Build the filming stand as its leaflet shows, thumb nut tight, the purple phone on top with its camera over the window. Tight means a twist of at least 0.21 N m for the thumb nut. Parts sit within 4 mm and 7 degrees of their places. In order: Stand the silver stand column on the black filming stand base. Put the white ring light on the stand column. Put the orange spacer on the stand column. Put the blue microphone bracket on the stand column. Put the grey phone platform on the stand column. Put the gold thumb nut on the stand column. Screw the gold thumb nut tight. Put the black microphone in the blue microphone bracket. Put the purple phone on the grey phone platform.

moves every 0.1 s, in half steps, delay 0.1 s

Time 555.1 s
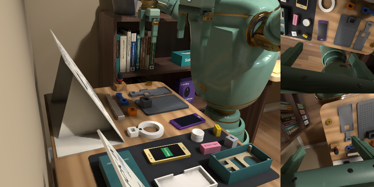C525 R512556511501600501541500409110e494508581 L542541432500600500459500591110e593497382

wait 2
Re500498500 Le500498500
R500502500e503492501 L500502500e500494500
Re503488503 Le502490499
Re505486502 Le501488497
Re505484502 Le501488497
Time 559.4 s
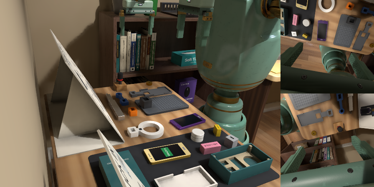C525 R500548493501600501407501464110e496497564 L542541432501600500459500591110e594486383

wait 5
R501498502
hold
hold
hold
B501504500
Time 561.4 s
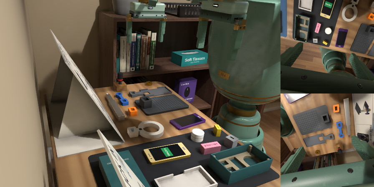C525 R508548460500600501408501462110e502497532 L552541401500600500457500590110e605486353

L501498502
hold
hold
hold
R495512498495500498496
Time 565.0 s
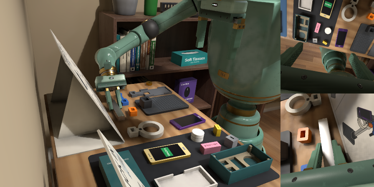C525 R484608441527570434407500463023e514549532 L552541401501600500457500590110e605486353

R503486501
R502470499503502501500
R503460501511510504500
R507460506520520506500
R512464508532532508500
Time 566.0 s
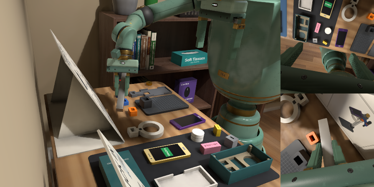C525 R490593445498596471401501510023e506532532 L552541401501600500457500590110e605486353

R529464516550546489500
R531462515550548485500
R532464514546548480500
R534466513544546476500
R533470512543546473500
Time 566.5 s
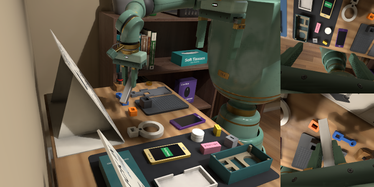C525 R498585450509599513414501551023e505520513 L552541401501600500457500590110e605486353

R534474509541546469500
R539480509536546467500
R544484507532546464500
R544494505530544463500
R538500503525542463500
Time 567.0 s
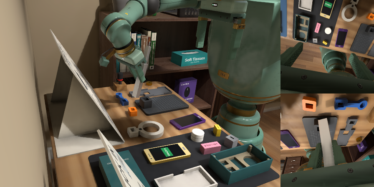C525 R508581452548582532443501582023e511519498 L552541401501600500457500590110e605486353

R529502501517532473500
R518502501510520483500
hold
R504500500501502497500
hold
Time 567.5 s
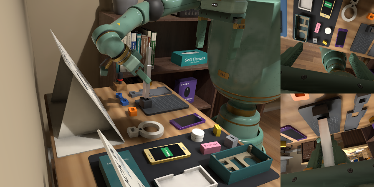C525 R512581452564571530458501591023e513523495 L552541401501600500457500590110e605486353

R500498500
hold
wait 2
R503502501
R503506501
R501510502
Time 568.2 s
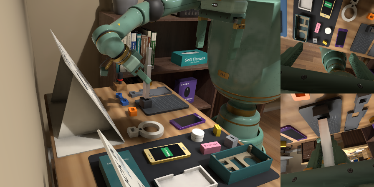C525 R512582452564571530458501591023e514523494 L552541401501600500457500590110e605486353

R501510502
R503510501500502500500
R502508499
R501510502500500500500
R501510502
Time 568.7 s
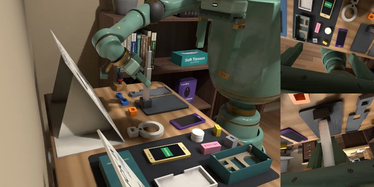C525 R512585451565571529458501591023e514525494 L552541401501600500457500590110e605486353

R501510502
R501510502
R501510502
R501508502
R501508502
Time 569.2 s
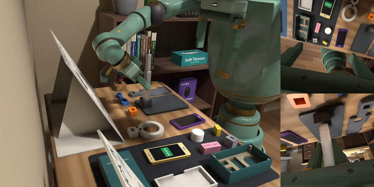C525 R512588452565571529458501591023e516527493 L552541401501600500457500590110e605486353

R501510502
R501510502
R501508502
R501506502
R499506503
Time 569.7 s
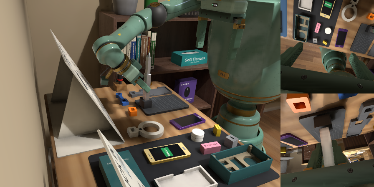C525 R512590451565571529458501591023e517528491 L552541401501600500457500590110e605486353

hold
hold
R501500502500500500515 L488512503498500505497
R498500501501500502513 L473528503495502509490
R492490497500500504500 L456548504493502514500
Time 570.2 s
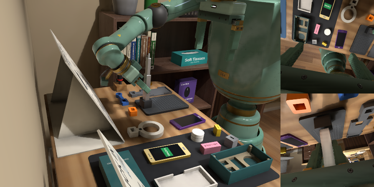C525 R512591452565571529458501591036e517529491 L549544401498600498457501590100e603488353

R484474494497500508500 L443562503492504521492
R471456493493500514500 L434572505490504526500
R461446500491500519500 L429578507488504527491
R456446530493500514500 L423580509489504529500
R458456564 L423580508489504529492
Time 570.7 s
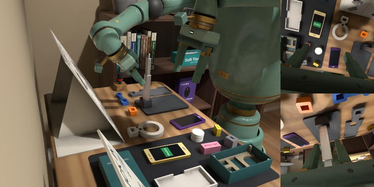C525 R504580453555579525458501591036e511520499 L531563402477597489460501592083e592501356

R459462586e462478589 L423580508489504529500
R463464595500500500500 L423580508489504531491
R464462597 L424580507489506531500
R464462597 L426578506489506531493
R464464597 L431572506490504528500
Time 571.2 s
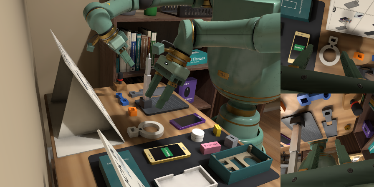C525 R493570477555580524458501591036e502513523 L511585403453586481463501593059e584520363

R462464597 L437566506492504526497
R465466594 L452550506494504520500
R468468586 L467534505496502515500
R476474565 L484516503498502510500
R485484541 L496504500
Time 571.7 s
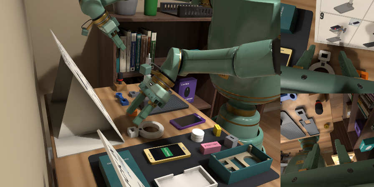C525 R484562499555580524458502591036e502504538 L499597405441577478466501594056e580531369

R494492520
hold
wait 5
L502498499
hold
hold
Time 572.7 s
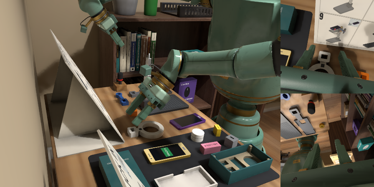C525 R483561501555580524458501591036e502503539 L499597404440577478466500594056e581531369

hold
L500514500
L502528499
L502540499
L502544499500498500500e497518512
L500538500
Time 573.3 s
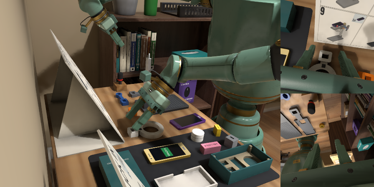C525 R483561501555580525458501591036e502503539 L500603404440577478466501594056e581535371

L501530502
L502516499
L503506501
R502498499
hold
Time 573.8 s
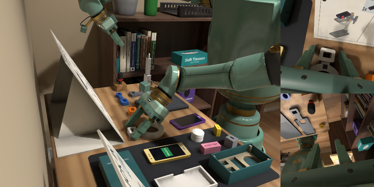C525 R483561501555580524458501591036e502503539 L500609404440577477465500594056e581537372

L500498500500500500466
hold
hold
hold
L500496500
L500484500
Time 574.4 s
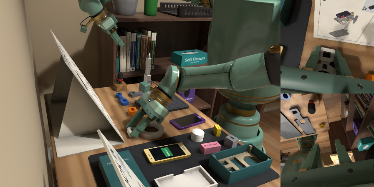C525 R483561501555580524458501591036e502503539 L500609404440577477465500594033e580537372

L502470504
L505450511
L508432518
L509418531500498500500e487460495
L511408541500496500500e477454503
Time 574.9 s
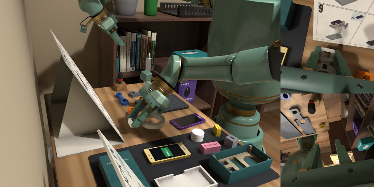C525 R483561501555580524458501591036e502503539 L500597407440577477465500594033e580531370

L514404546499496498500e475454509
L514402546499496498500e473454512
L514404546e470450517
L512404547500496500500e469446520
L513404549e468440527
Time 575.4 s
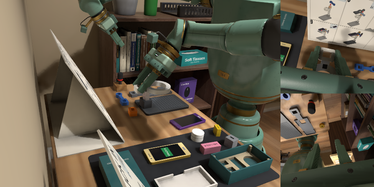C525 R483561501555580525458501591036e502503539 L503572419441577476462500593033e573518373

L515408555497496499500
L517420569497496499500
L521440583499496498500
L521470589500496500500
L519494588500496500500
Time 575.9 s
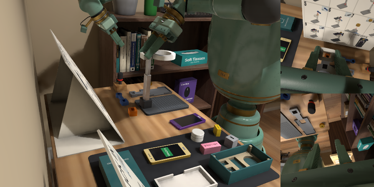C525 R483561501555580525458501591036e502503539 L507552436442577473459501591033e563503386

L514508566
L509508542
L506506519
hold
hold
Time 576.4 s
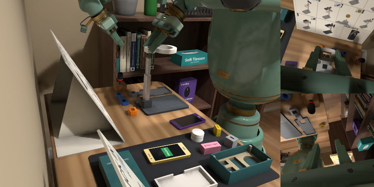C525 R483561501555580525458501591036e502503539 L509553449442577472458501591033e559502395

hold
L503502501
L501506502503498501500
L501508502
L500508500
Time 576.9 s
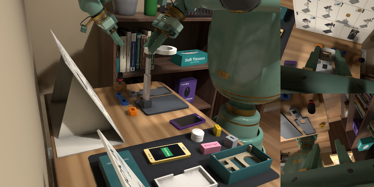C525 R483561501555580524458501591036e502503539 L509554449442577473457499590033e558503395

L500508500
L500510500
L502510499
L502510499
L502510499
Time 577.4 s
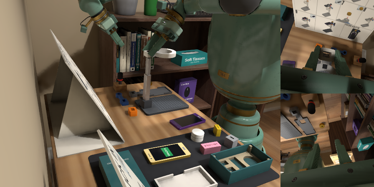C525 R483561501555580524458501591036e502503539 L509557449442577473457499590033e558505395

L501510502
L501510502
L502510499
L502510499
L502510499
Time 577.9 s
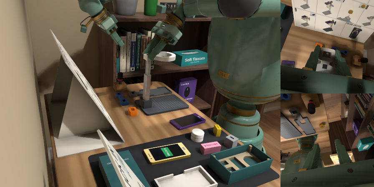C525 R483561501555580524458501591036e502503539 L509560449442577473457499590033e558507395

L501510502
L501512502
L503512501
L502510499
L502508499
